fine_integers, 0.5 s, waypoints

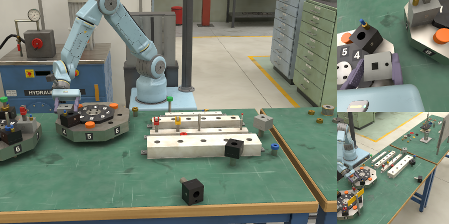R 479 -357 94, 83 -1 -56, 0 -100 2, 61. Base. Camera 1801 0 655, -92 4 -40, 5 100 0
47865,-35747,9426,27545,158,14724,6096,0,0,0

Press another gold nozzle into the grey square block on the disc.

47785,-35811,11630,27543,164,14725,6038,1,10,1
